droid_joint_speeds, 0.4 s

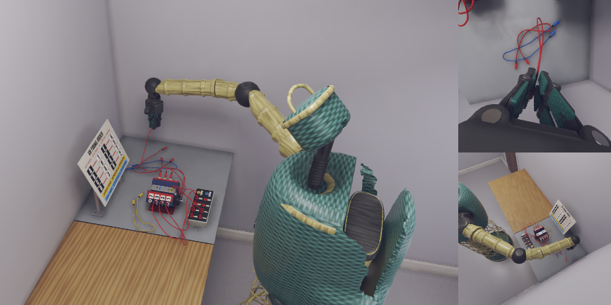R joints 92 49 74 55 100 78 -66, 918 -578 243, 1 0 -100, 95 -32 1, 9. Torso joints 813. Base. Camera 56 934 1534, 21 -73 -65, -94 -34 8

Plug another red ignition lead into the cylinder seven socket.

[0.31, 0.05, 0.02, 0.00, 0.00, 0.33, -0.65, 1.00, -0.001, 0.000, 0.000, 0.000]
